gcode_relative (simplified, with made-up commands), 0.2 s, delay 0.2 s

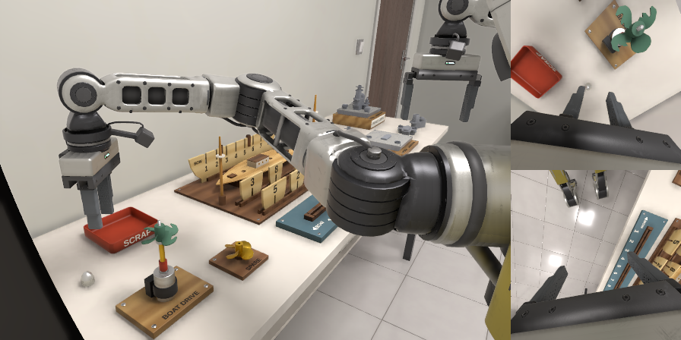R 403 17 1093, 0 0 -100, 0 100 0, 110. L 148 632 960, 0 0 -100, -100 -8 0, 40. Base. Camera -372 328 1265, 92 7 -38, 9 -100 1

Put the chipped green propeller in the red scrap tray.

T2 G91 G1 X-6.6 Y-32.6 Z9.1 A0.0 B0.2 C-1.6 S40.3
